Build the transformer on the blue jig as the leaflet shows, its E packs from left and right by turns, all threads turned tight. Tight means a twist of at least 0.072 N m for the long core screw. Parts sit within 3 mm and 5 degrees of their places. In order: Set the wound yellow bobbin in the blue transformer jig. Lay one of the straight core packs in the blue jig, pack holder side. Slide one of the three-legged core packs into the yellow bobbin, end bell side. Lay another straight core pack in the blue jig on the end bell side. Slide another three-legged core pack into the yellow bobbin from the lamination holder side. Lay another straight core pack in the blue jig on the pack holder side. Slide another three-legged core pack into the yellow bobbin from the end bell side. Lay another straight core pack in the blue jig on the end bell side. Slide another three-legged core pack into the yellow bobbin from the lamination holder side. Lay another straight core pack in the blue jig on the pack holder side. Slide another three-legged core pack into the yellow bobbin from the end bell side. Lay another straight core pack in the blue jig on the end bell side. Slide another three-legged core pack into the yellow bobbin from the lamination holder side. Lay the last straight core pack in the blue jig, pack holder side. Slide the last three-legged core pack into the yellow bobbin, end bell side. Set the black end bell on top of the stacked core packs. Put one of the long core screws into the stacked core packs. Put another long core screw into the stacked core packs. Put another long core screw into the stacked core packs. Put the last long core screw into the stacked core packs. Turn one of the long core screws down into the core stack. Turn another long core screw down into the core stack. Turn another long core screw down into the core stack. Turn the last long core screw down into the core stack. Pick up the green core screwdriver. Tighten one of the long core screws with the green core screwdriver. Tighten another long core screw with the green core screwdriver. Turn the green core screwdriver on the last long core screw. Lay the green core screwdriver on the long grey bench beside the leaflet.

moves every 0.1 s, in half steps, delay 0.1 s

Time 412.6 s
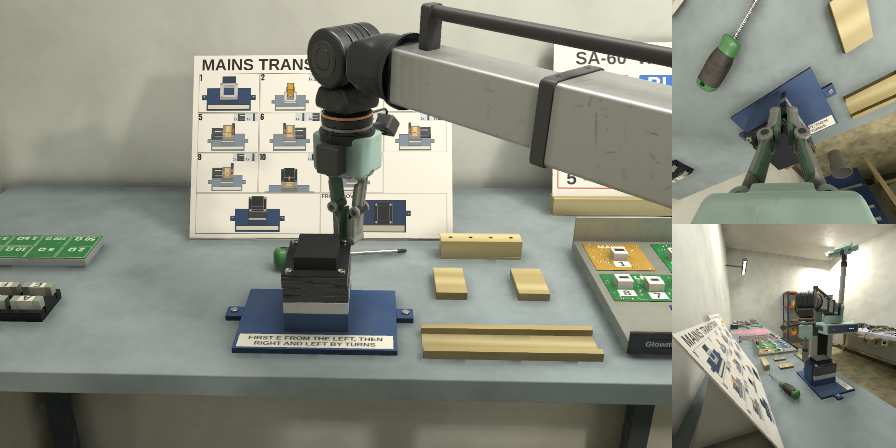C524 R503597467500600500576500435007e519541448

R505500488500658500500
R503500489500640500510
R500500496500558500505
R499500503500462500500
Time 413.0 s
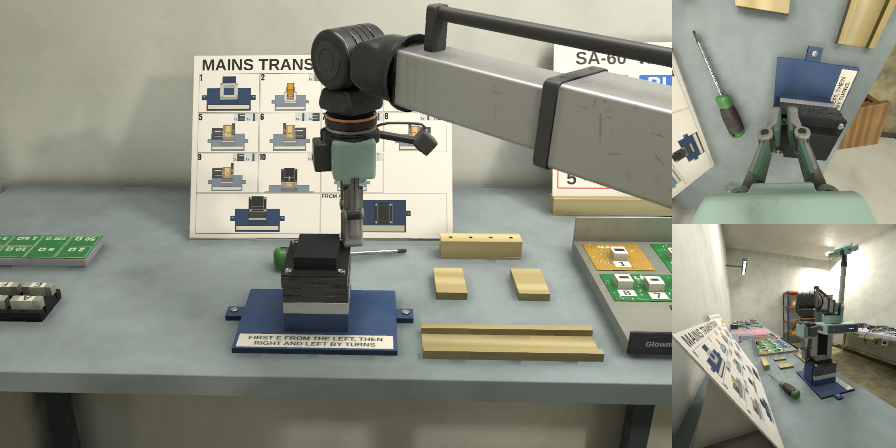C524 R504597465500600500501500400016e521541446

R499500510500390500500
R495500512500358500500
R492500511500348500500
R491500509500344500500
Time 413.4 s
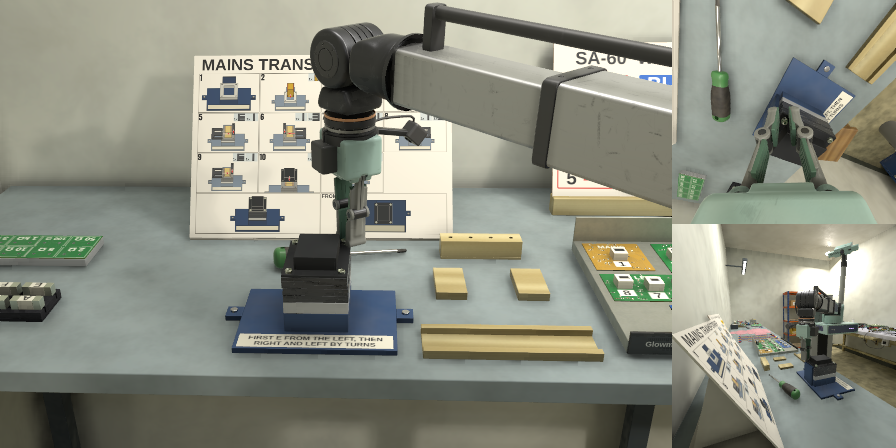C524 R504597466500600500555500417012e520541447

R489500506500344500500
R489500504500358500487
R494500501500442500500
R504500500500536500500
